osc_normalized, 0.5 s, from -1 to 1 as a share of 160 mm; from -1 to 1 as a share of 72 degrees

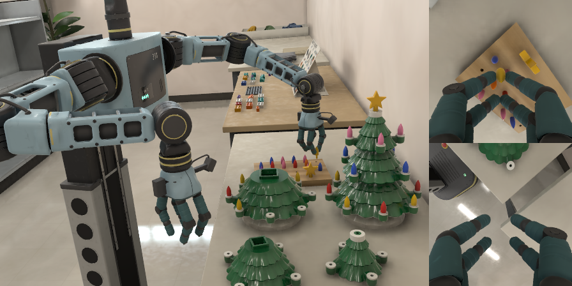R 346 -366 965, 0 0 -100, 87 -50 0, 26, tips 19 -21 131, 19 21 131, -19 21 131, -19 -21 131. L 503 367 863, 0 0 -100, -43 -90 0, 10, tips 18 13 131, 19 -13 131, -19 -8 129, -19 7 129. Base. Camera 679 -1049 1406, -33 88 -33, 94 32 -9

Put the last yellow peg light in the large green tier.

[0.000, 0.000, 0.000, 0.000, 0.000, 0.000, 0.53, 0.000, 0.000, 0.000, 0.000, 0.000, 0.000, 0.000, 0.000, 0.000, 0.000, 0.000, 0.000, 0.002, -0.787, 0.169, -0.002, 0.002, 0.472, 1.00, 0.000, 0.010, 0.004, 0.000, -0.007, 0.001, 0.000, -0.016, 0.003, 0.000, 0.007, 0.001, 0.000, 0.000, 0.000]
